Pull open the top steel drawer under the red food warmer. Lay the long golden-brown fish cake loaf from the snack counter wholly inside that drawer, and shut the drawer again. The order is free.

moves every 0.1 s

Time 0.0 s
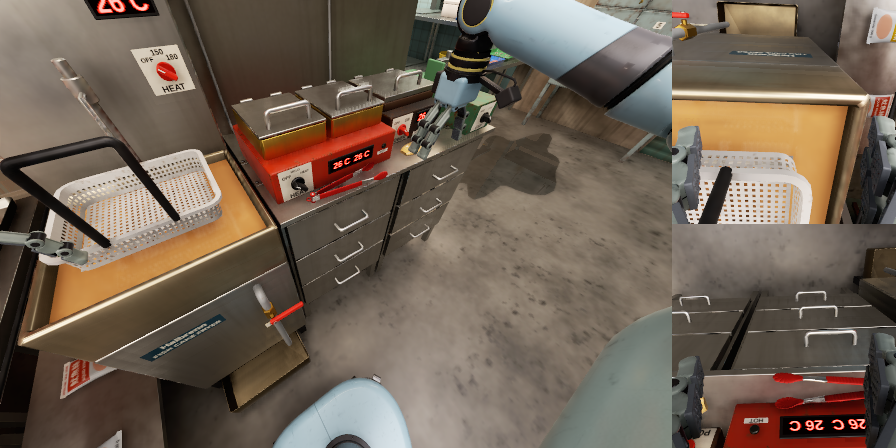C550 R557569364500600500416500446104e602525300 L390575287500600500416500446104e431544223

R500500500500500500460
R498500500502498499460 L503504495
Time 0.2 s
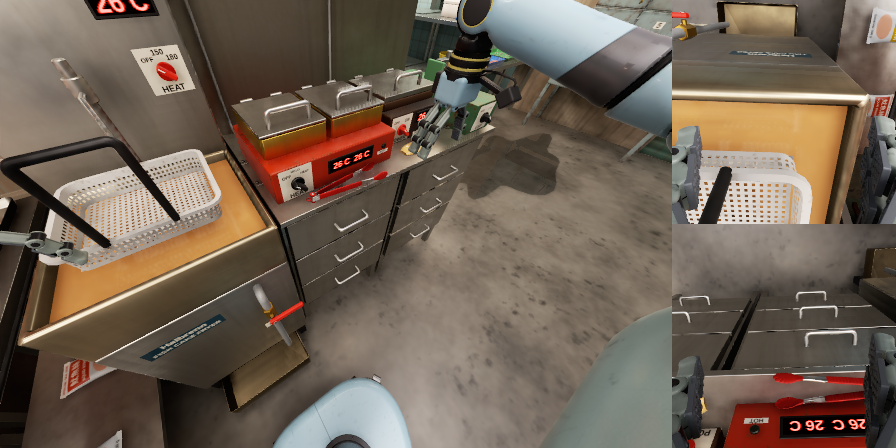C550 R557569364500600500416500446104e602525300 L390575287500600500416500446104e431544223

R496502501505495498460 L508510488
R493503501509492497460 L512515481
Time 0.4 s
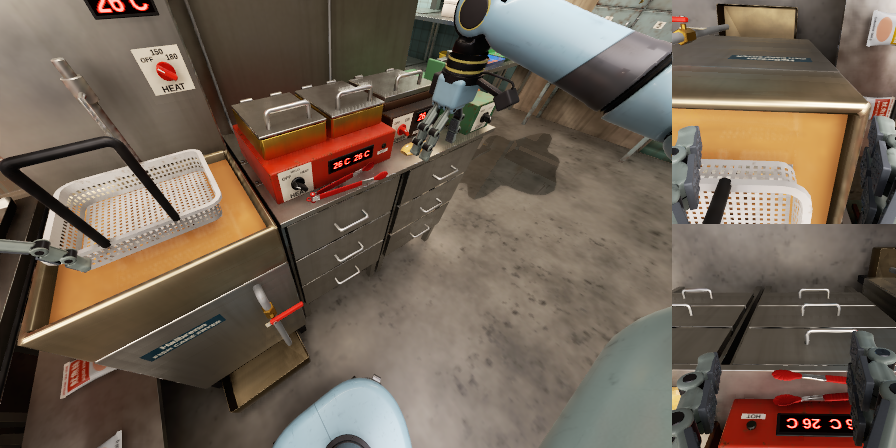C550 R556569364501600502418502443087e601526299 L391577285500600500416500446104e432545221

R491505502512490496460 L513517479
R489505502513488495467 L513517478
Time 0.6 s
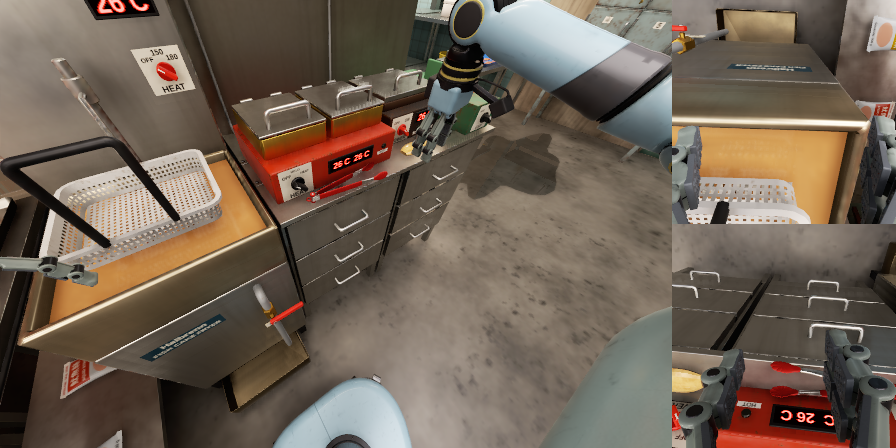C550 R554571365504599513423511437051e600528297 L395581280500600501416500445104e435548217

R488505502513488495500 L513517478
R488504502514488495500 L514516477499500500500
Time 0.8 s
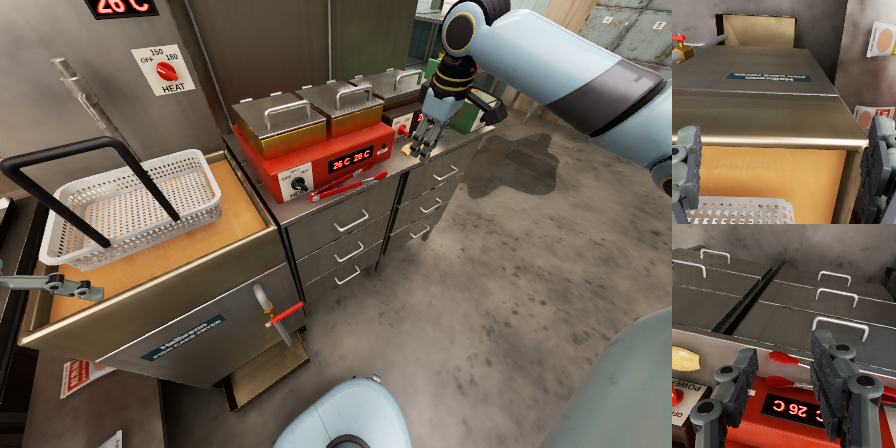C550 R552571365506598520428518433040e599531294 L397584276500600501416500445104e438550212

R489504502514488495500 L515515477
R489504501514488494500 L514513478
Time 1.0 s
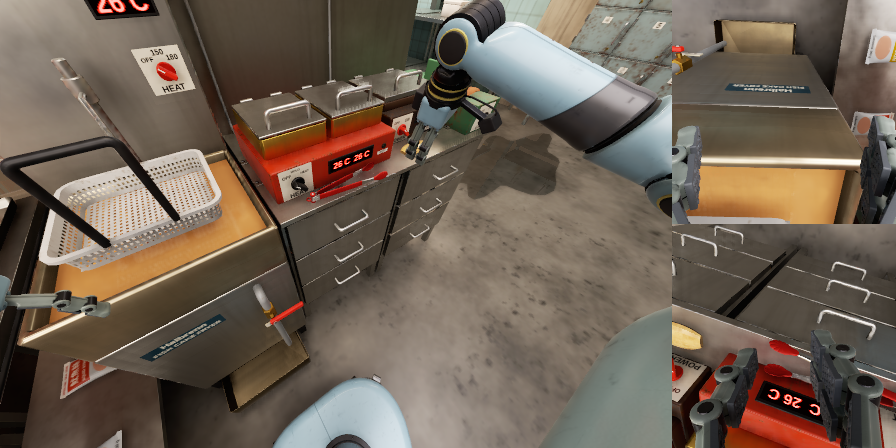C550 R550572366507595530435527429040e598534290 L400587272500600500416500445104e441552207

R488503501514488494500 L512511480
R487502500514488494500 L508507486
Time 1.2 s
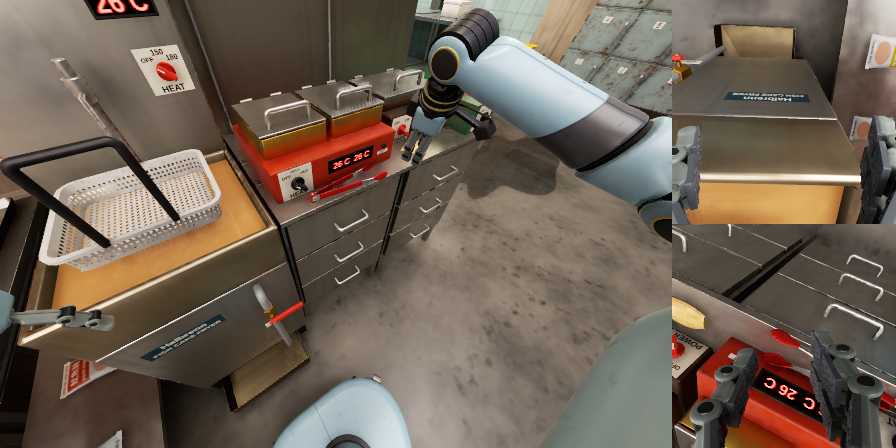C550 R547573366508590542444539427040e595538286 L402590267500600500416500445104e444553203

R487501500514488495500 L505503493
R488501499513488495500
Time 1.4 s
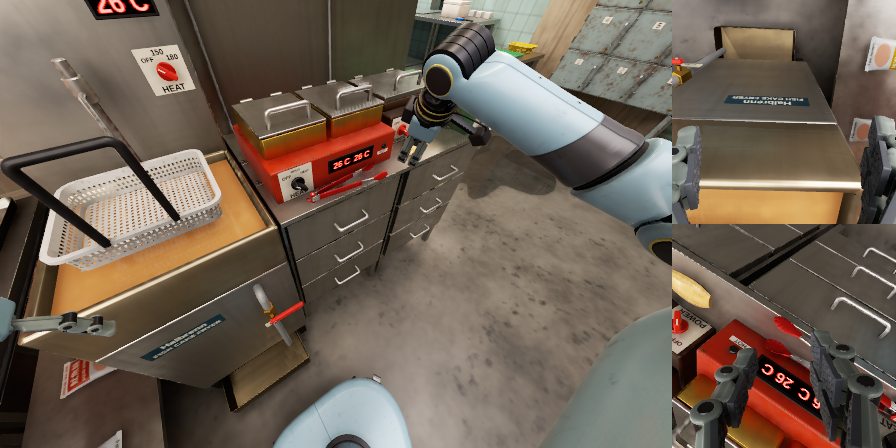C550 R544573366507586551452548426040e593541282 L403590266500600500416500445104e445554201

R488501499513488494500
R487500498514488494500
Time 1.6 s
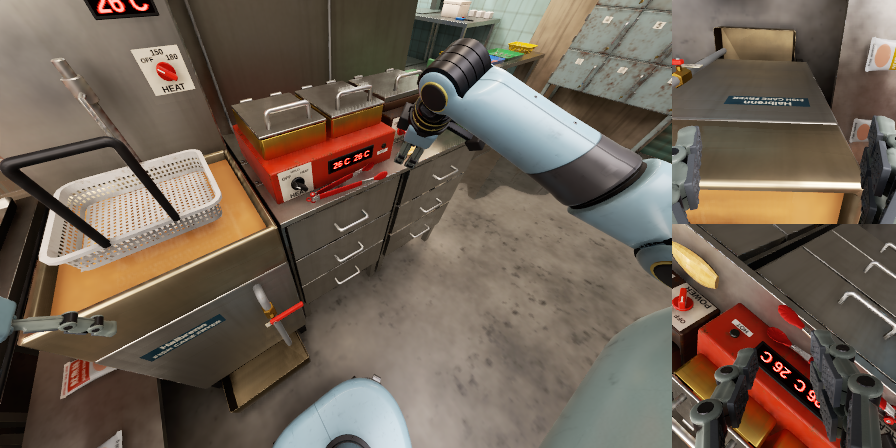C550 R542574366507581559461556427040e592544277 L403590266500600500416500445104e445554201

R486499497514488494500
R486498497514488493500
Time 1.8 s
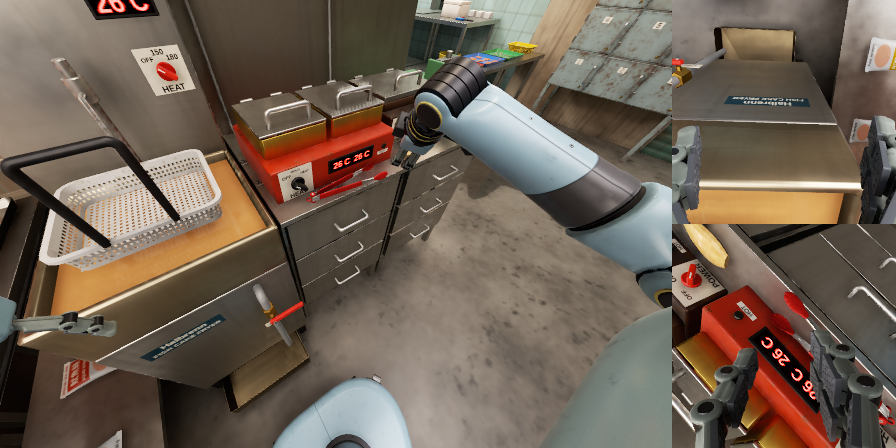C550 R539573365504574567469565430040e590547271 L403590266500600500416500445104e445554201

R486498497514489493500
R486498496514489493500
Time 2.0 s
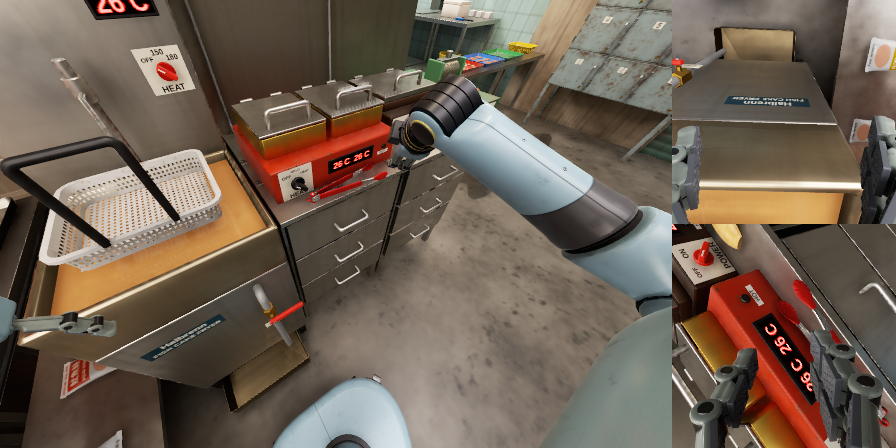C550 R537573365503569572476571434040e587549265 L403590266500600500416500445104e445554201

R485497495514489493500
R485496494514489493500
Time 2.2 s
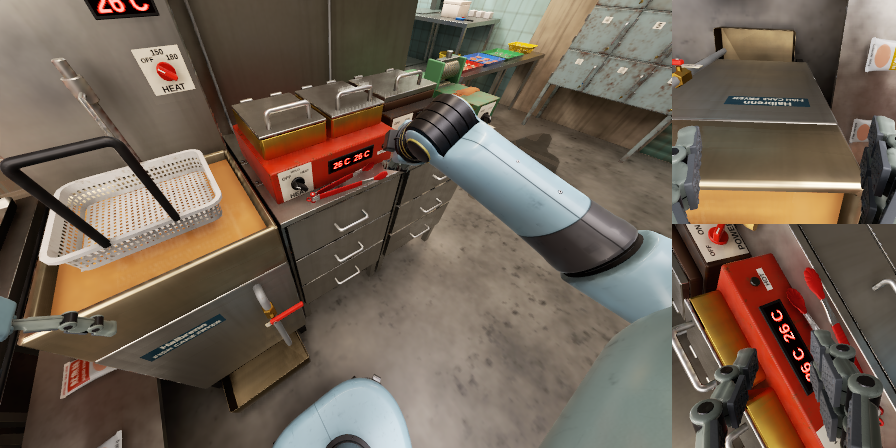C550 R533572364500560580487580441040e584551259 L403590266500600500416500445104e445554201

R484496494513489493500
R483496494513488492500
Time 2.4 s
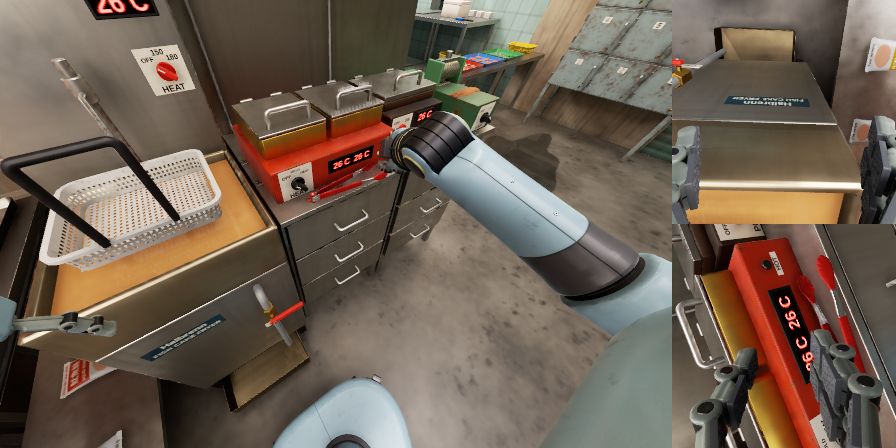C550 R530572363496552585496585447040e581552254 L403590266500600500416500445104e445554201

R483496494514489492500
R483495492514489492500
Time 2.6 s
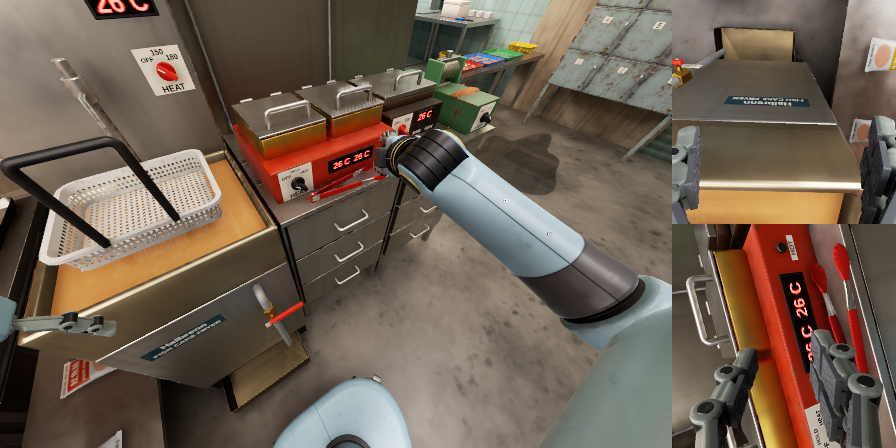C550 R526571362493544589505590456040e579553249 L403590266500600500416500445104e445554201

R483495492513489492500
R485495493511490493500
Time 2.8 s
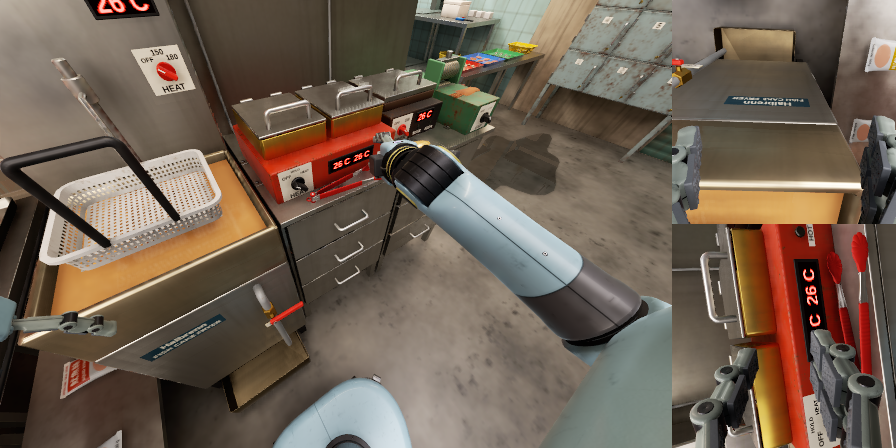C550 R524570360489539592511592463040e577553244 L403590266500600500416500445104e445554201

R488497495508493495500 L500500500
R493498496505496497500
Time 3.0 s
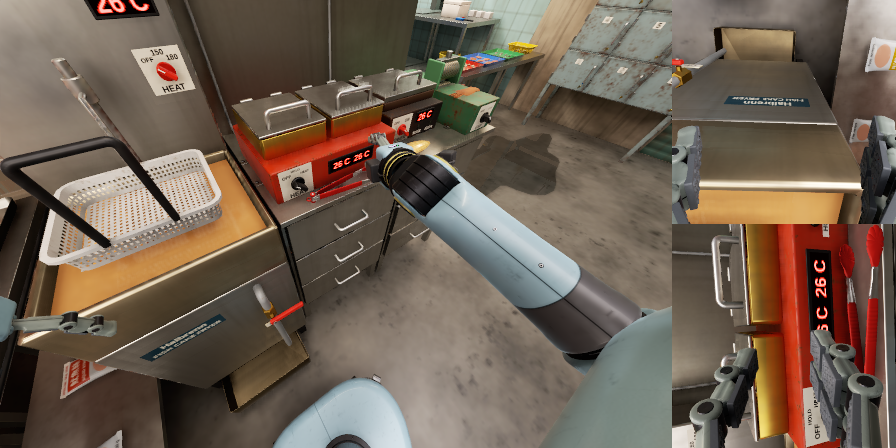C550 R520569359485533593518594470040e575553241 L403590266500600500416500445104e445554201

R497499498502498499500
hold
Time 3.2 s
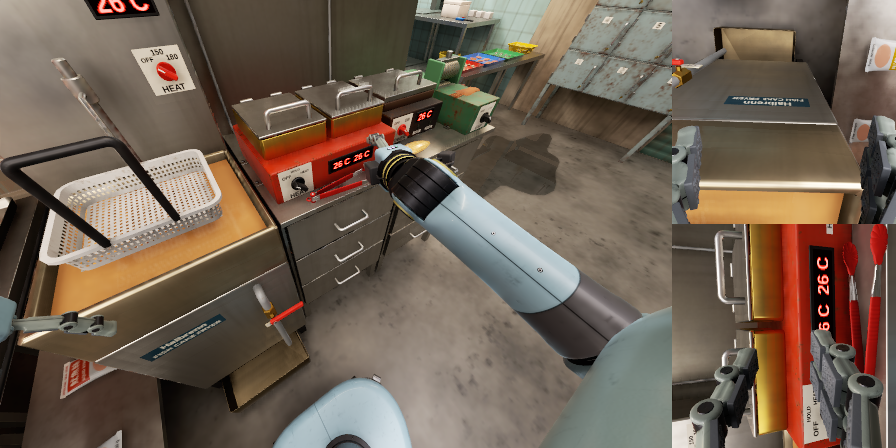C550 R520569359484532593519594471040e575553240 L403590266500600500416500445104e445554201

hold
hold
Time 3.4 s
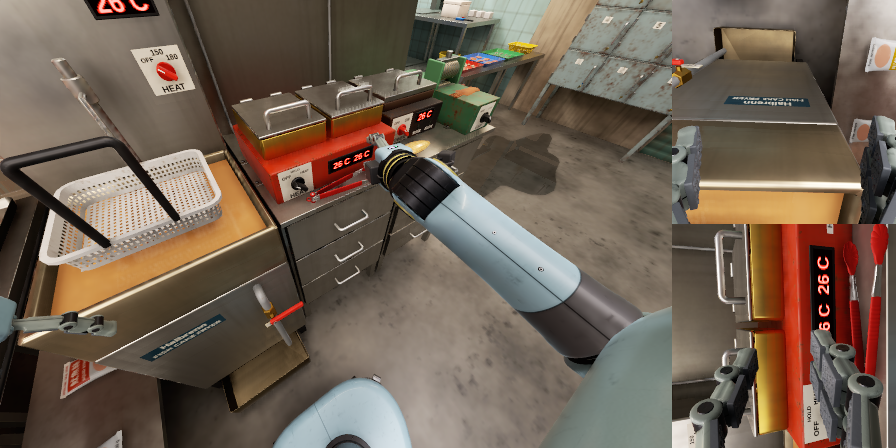C550 R520569359484532593519594471040e575553240 L403590266500600500416500445104e445554201

R500500500
R500502500 L500502500
R500506500e500506500 L500506500e499506500
